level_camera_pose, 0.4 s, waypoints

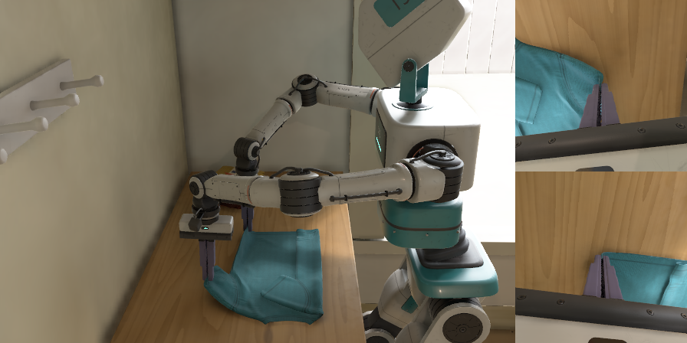R -64 854 1518, -3 100 1, 100 3 -9, 3. L -161 825 1222, -5 100 0, -100 -5 8, 3. Base. Camera 887, -2 40 92, 100 4 0
R484713630497600501600503491003 L460706555495600500400495508003 B500500500

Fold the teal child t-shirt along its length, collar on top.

R487708629486599502599514492003 L468695555490599501401490508004
